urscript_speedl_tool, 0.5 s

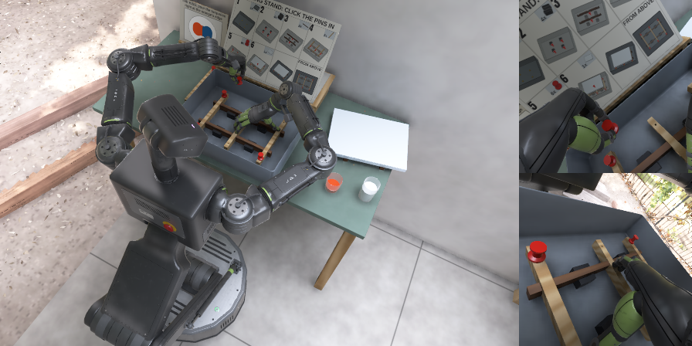R 55 1163 951, -2 100 -3, -99 -3 -10, 96, tips 15 -34 108, 21 126 110, 4 127 111, -13 128 108, -30 122 87. L -22 1044 1109, 11 99 -2, -64 6 -77, 1, tips 15 -35 124, 16 -58 125, 7 -44 66, -10 -41 60, -22 -41 54. Base. Camera 2002, 5 84 55, 100 -6 0

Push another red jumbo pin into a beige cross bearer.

speedl(in_tool([0.001, -0.001, 0.000, 0.00, 0.00, 0.00]), a=5) # right
rq_move(0) # right
set_thumb([0.000, 0.000, 0.000]) # right
set_index([0.000, 0.000, 0.000]) # right
set_middle([0.000, 0.000, 0.000]) # right
set_ring([0.000, 0.000, 0.000]) # right
set_little([0.000, 0.000, 0.000]) # right
speedl(in_tool([0.121, -0.011, 0.078, -0.06, 0.02, 0.48]), a=5) # left
rq_move(255) # left
set_thumb([0.000, 0.000, 0.000]) # left
set_index([0.000, 0.000, 0.000]) # left
set_middle([0.000, 0.000, 0.000]) # left
set_ring([0.000, 0.000, 0.000]) # left
set_little([0.000, 0.000, 0.000]) # left
set_base([0.000, 0.000, 0.000])
